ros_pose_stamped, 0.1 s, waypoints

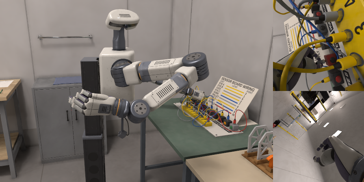R -100 -525 453, -76 60 25, -60 -79 8, 12, tips 15 28 125, 15 66 125, 6 44 74, -10 40 66, -22 39 59. L 721 476 78, 57 61 -56, -73 68 0, 2, tips 16 -36 124, 16 -60 125, 7 -45 63, -10 -43 56, -22 -42 51. Base. Camera 58 -1311 710, 6 96 -29, 100 -7 0
right_pose: {position: {x: -0.0997, y: -0.5251, z: 0.4525}, orientation: {x: -0.569, y: 0.224, z: 0.757, w: 0.230}}
right_gripper: {position: 0.0121}
right_thumb: {thumb_x: 0.0151, thumb_y: 0.0277, thumb_z: 0.1246}
right_index: {index_x: 0.0152, index_y: 0.0659, index_z: 0.1253}
right_middle: {middle_x: 0.0065, middle_y: 0.0438, middle_z: 0.0738}
right_ring: {ring_x: -0.0100, ring_y: 0.0405, ring_z: 0.0662}
right_little: {little_x: -0.0216, little_y: 0.0388, little_z: 0.0591}
left_pose: {position: {x: 0.7215, y: 0.4763, z: 0.0783}, orientation: {x: -0.351, y: 0.809, z: 0.187, w: 0.432}}
left_gripper: {position: 0.0017}
left_thumb: {thumb_x: 0.0161, thumb_y: -0.0356, thumb_z: 0.1237}
left_index: {index_x: 0.0161, index_y: -0.0597, index_z: 0.1250}
left_middle: {middle_x: 0.0068, middle_y: -0.0448, middle_z: 0.0628}
left_ring: {ring_x: -0.0101, ring_y: -0.0427, ring_z: 0.0559}
left_little: {little_x: -0.0220, little_y: -0.0417, little_z: 0.0507}
base: {forward: 0.0000, left: 0.0000, turn_left: 0.000}

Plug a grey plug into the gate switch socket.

right_pose: {position: {x: -0.0993, y: -0.5242, z: 0.4523}, orientation: {x: -0.569, y: 0.224, z: 0.757, w: 0.229}}
right_gripper: {position: 0.0124}
right_thumb: {thumb_x: 0.0150, thumb_y: 0.0281, thumb_z: 0.1247}
right_index: {index_x: 0.0152, index_y: 0.0658, index_z: 0.1253}
right_middle: {middle_x: 0.0064, middle_y: 0.0439, middle_z: 0.0731}
right_ring: {ring_x: -0.0100, ring_y: 0.0405, ring_z: 0.0658}
right_little: {little_x: -0.0211, little_y: 0.0391, little_z: 0.0582}
left_pose: {position: {x: 0.7215, y: 0.4777, z: 0.0733}, orientation: {x: -0.351, y: 0.810, z: 0.188, w: 0.431}}
left_gripper: {position: 0.0000}
left_thumb: {thumb_x: 0.0175, thumb_y: -0.0472, thumb_z: 0.1199}
left_index: {index_x: 0.0179, index_y: -0.0470, index_z: 0.1204}
left_middle: {middle_x: 0.0068, middle_y: -0.0448, middle_z: 0.0637}
left_ring: {ring_x: -0.0102, ring_y: -0.0429, ring_z: 0.0557}
left_little: {little_x: -0.0217, little_y: -0.0417, little_z: 0.0506}
base: {forward: -0.0001, left: 0.0001, turn_left: 0.000}
